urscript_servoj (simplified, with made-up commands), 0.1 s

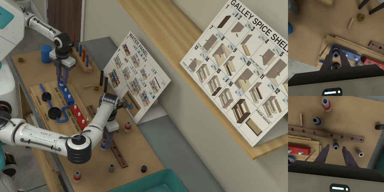R joints 101 50 -105 98 -84 83 -134, 479 -264 75, -1 0 -100, 1 -100 0, 55. L joints 91 41 -88 108 91 -92 97, 433 163 87, 0 0 -100, 50 -86 0, 28. Torso joints 368. Base. Camera -77 -1211 1452, 44 57 -69, 87 -48 15
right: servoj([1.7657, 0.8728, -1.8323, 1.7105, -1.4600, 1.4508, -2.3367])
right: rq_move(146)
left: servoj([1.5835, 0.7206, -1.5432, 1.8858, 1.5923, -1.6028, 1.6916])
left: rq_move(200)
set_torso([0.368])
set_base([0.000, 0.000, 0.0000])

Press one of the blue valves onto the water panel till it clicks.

right: servoj([1.7288, 0.8715, -1.8436, 1.7106, -1.4897, 1.4126, -2.3325])
left: servoj([1.5862, 0.7202, -1.5412, 1.8857, 1.5949, -1.6058, 1.6920])
left: rq_move(219)
set_base([0.000, 0.000, 0.0001])
